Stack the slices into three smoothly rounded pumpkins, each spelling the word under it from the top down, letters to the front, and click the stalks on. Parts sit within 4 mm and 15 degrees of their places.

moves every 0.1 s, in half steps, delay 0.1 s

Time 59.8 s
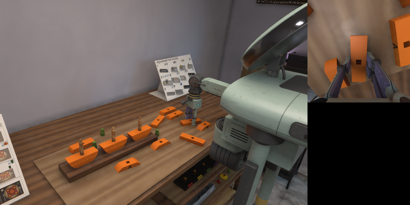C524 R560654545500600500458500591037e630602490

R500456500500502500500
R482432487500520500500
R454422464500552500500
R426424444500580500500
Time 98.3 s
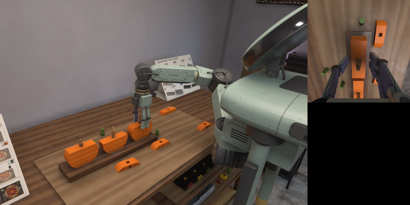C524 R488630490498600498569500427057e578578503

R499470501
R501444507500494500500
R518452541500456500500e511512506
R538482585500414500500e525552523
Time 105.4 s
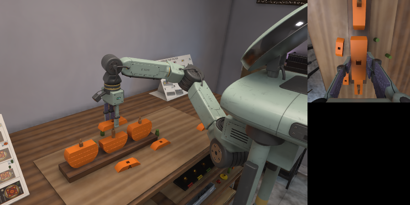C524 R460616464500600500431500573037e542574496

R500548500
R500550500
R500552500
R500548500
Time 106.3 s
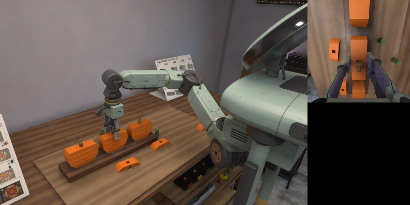C524 R460631464500600500431500573037e543581499

hold
hold
hold
hold
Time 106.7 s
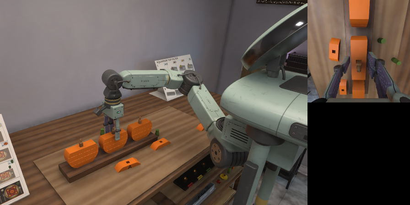C524 R460631464500600500431500573048e543581499

hold
R500480500
R500448500
R511418489500502500500
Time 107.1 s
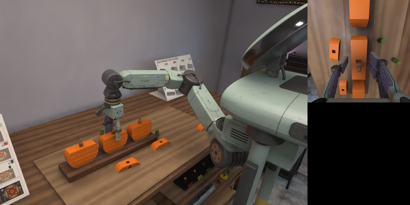C524 R460630464500600500431500573057e543580499

R532408467500508500500e504478490
R550448448500514500500e513494502
R563522433500516500500
R566590433500518497500
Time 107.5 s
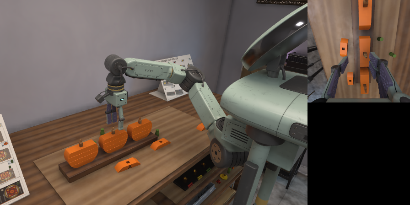C524 R464615460499600500434500575057e544576498

R556620443500514497500e508556531
R540616458499510499500e492572530
R524602474497506500500
R511568489
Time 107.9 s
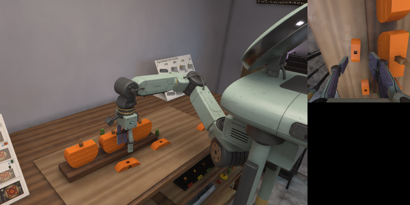C524 R477635447500600501443500582057e547585503

R504532496
hold
hold
R500518500
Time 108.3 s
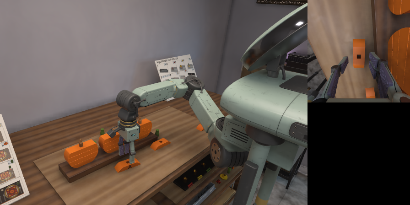C524 R478644445500600500444500583057e547589504

R501538501
R501548501
R500544500
R500526500
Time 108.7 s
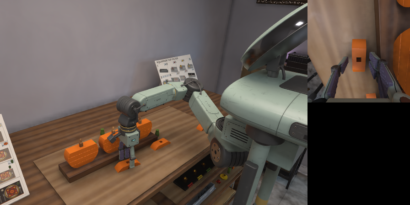C524 R478651445500600500444500583057e546591505

R500510500
hold
hold
R500500500500500500471
hold
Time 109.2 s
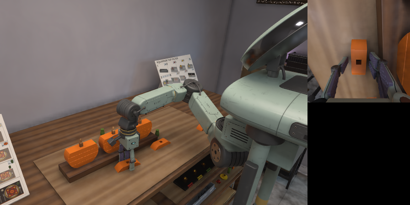C524 R478654445500600500444500583057e546593505

hold
hold
hold
hold
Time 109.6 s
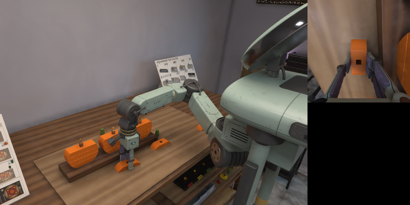C524 R478654445500600500444500583038e546593505

hold
hold
R500482500
R500450500500502500500
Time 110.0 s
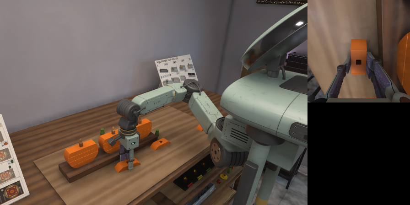C524 R478653445500600500444500583037e546593505

R497412503500514500500
R493382507500534500500
R486372514500564500500e509430475
R480386519501594499500e499446476
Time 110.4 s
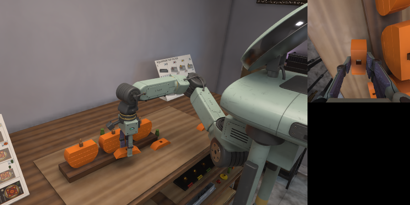C524 R477634446499600500458500591037e548585503

R474404525501616499500e492462480
R474430525500620500500e492474483
R474448528500622500500e489486489
R476462526500618500500e490488490
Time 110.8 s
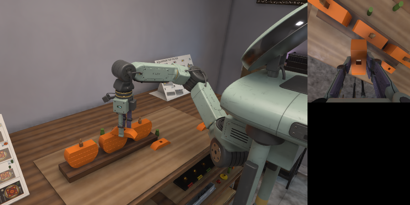C524 R473617451500600500526500597037e547576499

R473470526500622500500e490486490
R473478526500620500500e489492491
R474484528501622499500e490490490
R474492528501624499500e487500496
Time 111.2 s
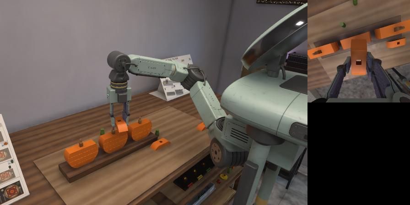C524 R467610457500600499594500535037e545574497

R474500525501622501500e493494493
R474510525501620501500e499486490
R478520524500606500500e496500499
R483532520500584500500e493514507
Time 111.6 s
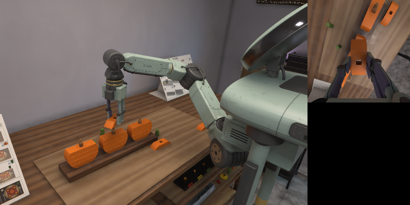C524 R462611462500600500588500453037e544572495

R489534511500552500500
R496518504501522501500
hold
hold
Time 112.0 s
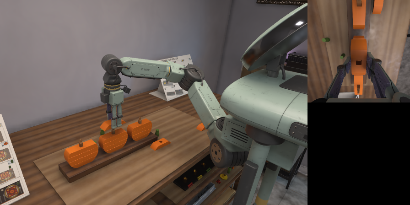C524 R460616464500600500569500427037e543574496

hold
R500514500
R500526500
R501534501
R501534501
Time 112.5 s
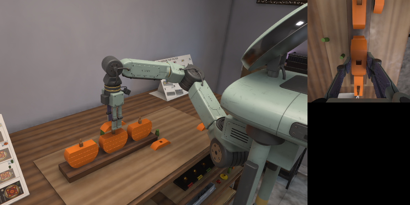C524 R460618464500600500569500428037e543575496

R500532500
R500530500
R500518500
hold
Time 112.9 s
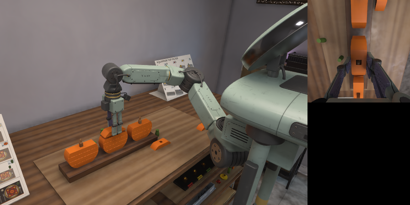C524 R460625464500600500569500428037e543577498

hold
R500500500
R500500500500500500521
hold
hold
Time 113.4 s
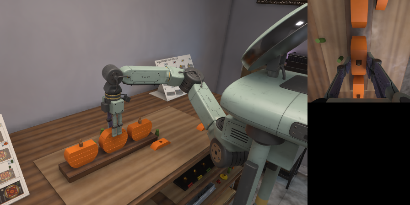C524 R460626464500600500569500427038e543577498

hold
hold
hold
R500496500
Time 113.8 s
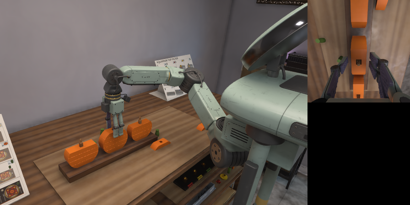C524 R460626464500600500569500427058e543577498

R500470500
R507442504
R541438525e540482503
R580454551e582494521
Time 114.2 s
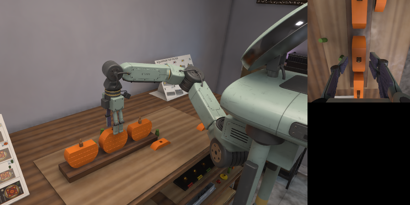C524 R460622464500600500569500428058e544575497

R608478568e611506531
R616492574e621514530
R618504573e623522523
R615510572e620528515
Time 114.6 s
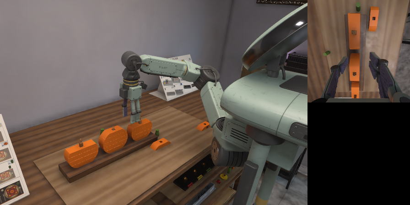C524 R480614476499600500569501427058e564575502

R618514575e622536508
R616514574e620534498
R618518573e626514478
R619520574500500497500e624514469
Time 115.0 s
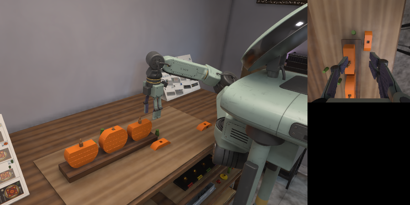C524 R503616491499600500569501428058e589582504

R615522570e612516464
R615524573e608512454
R615526573e600516451
R613528571e591506442
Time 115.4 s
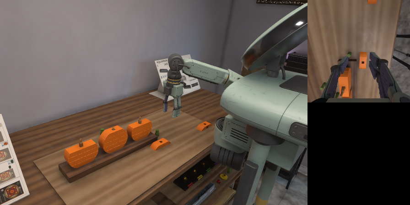C524 R527620505499600500569500428058e614585496

R613532571e582512443
R612532570e570516449
R609536570e559508449
R609542570e553512451
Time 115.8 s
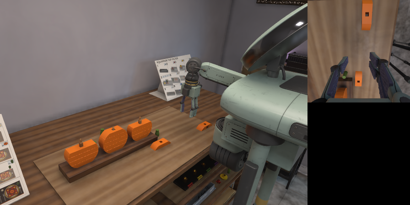C524 R550627520499600500569500428058e631588485

R606550567
R597556559
R574560548
R543554528
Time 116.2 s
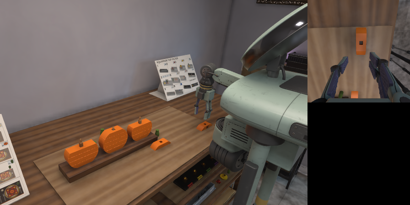C524 R572637533499600499569500428058e641593476

R518536513
hold
hold
hold
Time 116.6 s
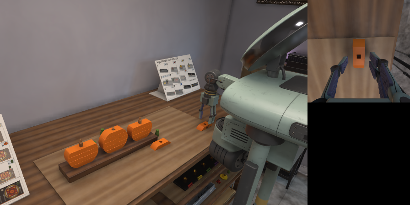C524 R579644537500600500569500428058e643598475

hold
R499520501
R499540501
R500550500
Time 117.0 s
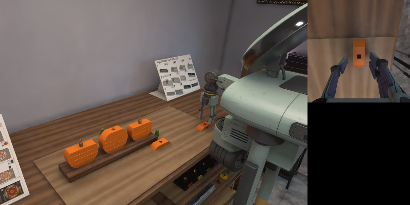C524 R578645537500600500569500428058e643598475

R500542500
R500524500
R500508500500498500500
hold
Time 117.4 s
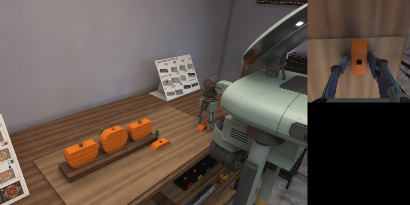C524 R578653537500600500569500428058e644602475

hold
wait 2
R500500500500500500470
hold
hold
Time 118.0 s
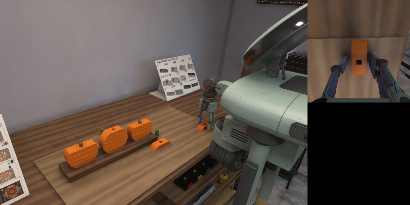C524 R578654537500600500570500428057e644602475

hold
hold
hold
hold
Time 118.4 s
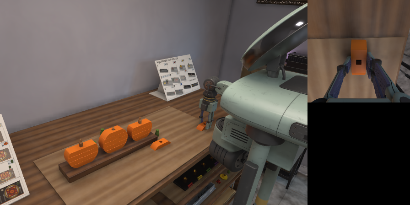C524 R578654537500600500570500428038e644602475

hold
R497484500
R496452499500498500500
R473426487500474500500
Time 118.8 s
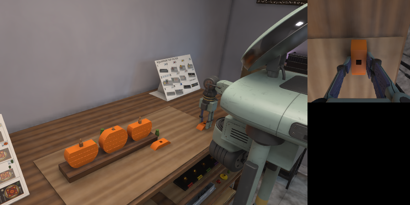C524 R578653537500600500570500428037e644602475

R437418466500436500500e473448515
R403428449500404500500e460448528
R388438442500390500500
R384446440499386501500
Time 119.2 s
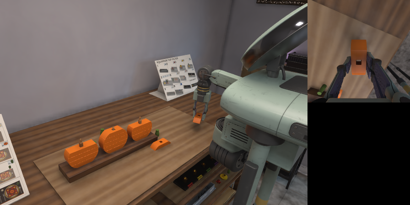C524 R564636529500600500595500470037e639592478

R382454439499384501500e434484556
R382458439499382501500e427468548
R381460437500382500500e416472551
R379460436500380500500
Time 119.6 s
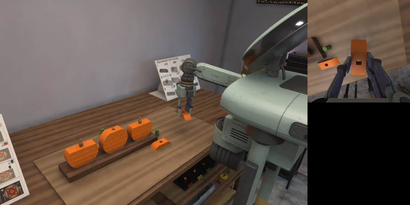C524 R540626517500600500587500550037e625587489

R381464437499380501500
R384468440499382501500
R379470436499380501500e382480536
R379474436500380500500e379474525
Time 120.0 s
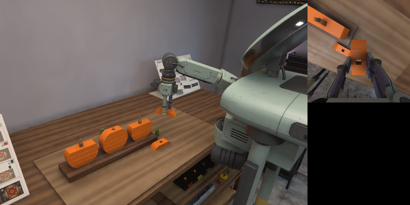C524 R518620506500600500530500595037e604586501

R379476436500380500500
R393486445499394501500
R414500458499414501500
R447506474500446503500
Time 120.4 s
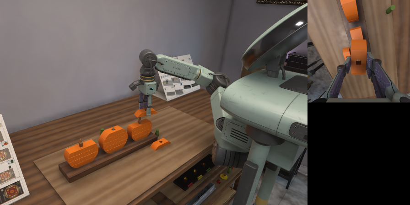C524 R494615493501600500451501587037e578583506

R478504488500474503500
hold
R501500501500500500500
hold
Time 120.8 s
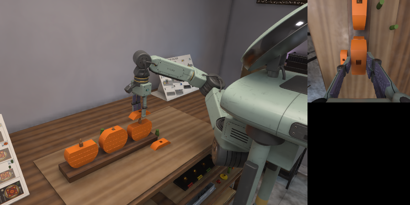C524 R487616490500600500431500572037e571585507

hold
R501514501
R500528500e513496499
R500536500e517486495
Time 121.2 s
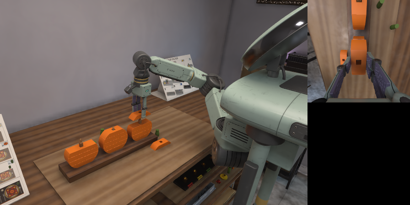C524 R487617490500600500431500572037e571586507

R500532500e514492497
R500530500e508506503
R500530500
R500520500
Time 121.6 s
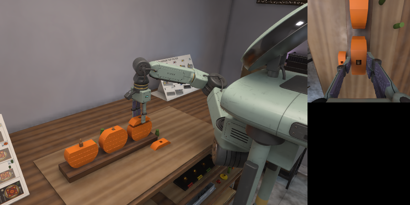C524 R487624490500600500431500572037e573585507

hold
hold
R500500500500500500510
R500500500500500500509
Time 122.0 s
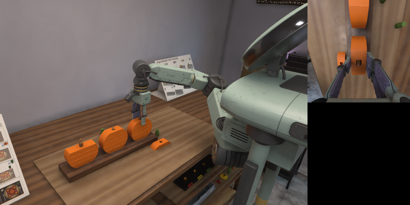C524 R487626490500600500431500572038e573586507

hold
hold
R500494500
R500466500
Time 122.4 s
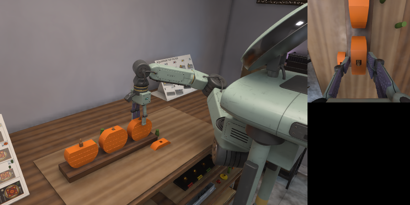C524 R487626490500600500431500572046e573586507

R507436499
R547428494500502500500
R589450489
R611508485500504500500
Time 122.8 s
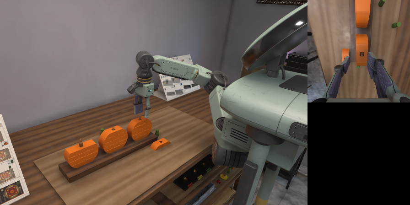C524 R493615489500600500432500573046e575581505

R606566486
R581612489e595552497
R554628492499502499500e577534490
R528614495e547524494
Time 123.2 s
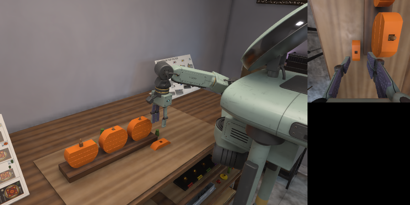C524 R512629486499600500433499574046e596588504

R514584497
R504546499
hold
R500500500
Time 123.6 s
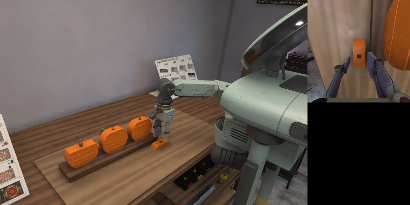C524 R515644486500600500433500574046e603593504

hold
R500504500500500500497
R500518500
R501532499
R501534499
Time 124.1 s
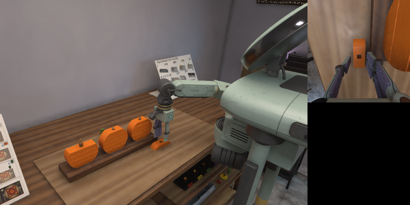C524 R515645486500600500433500574043e603593504

R500530500
R500526500
R500524500
R500514500
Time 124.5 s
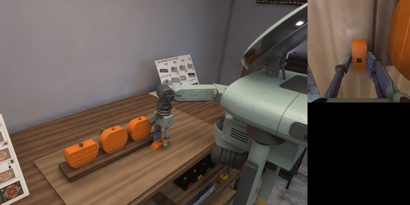C524 R515652486500600500433500574043e603596505

hold
hold
R499502501500500500485
hold
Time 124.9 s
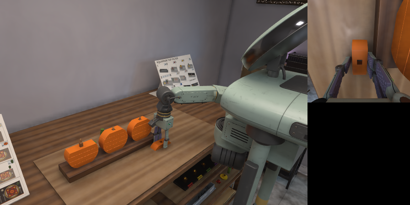C524 R515653486500600500433500574043e603597505

hold
hold
hold
hold
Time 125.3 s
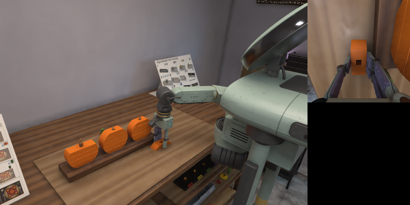C524 R515654486500600500433500574038e603597505

R500494500
R500466500
R496432499
R482400490
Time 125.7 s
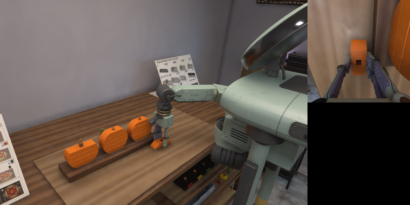C524 R515649486500600500433500574037e603596505

R461386477
R434388461
R413404448
R399426439500498500500
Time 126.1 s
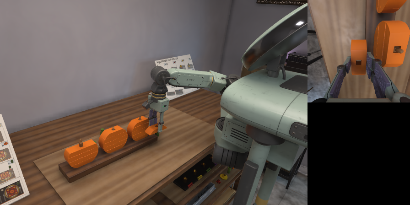C524 R505627480500600500433500574037e594584504

R389442435e366464494
R384454432e354484491
R381466429e359484478
R382474430500498500500e362488467
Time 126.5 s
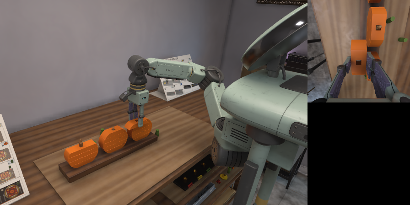C524 R485616469500600500432500574037e566576502

R378478429e356506461
R377488427e362508450
R378498429e378502437
R377502427
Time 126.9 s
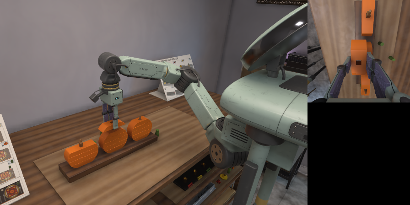C524 R458612453502600499432501573037e538575494

R384510432501498504500
R405520445
R431526461
R462520481
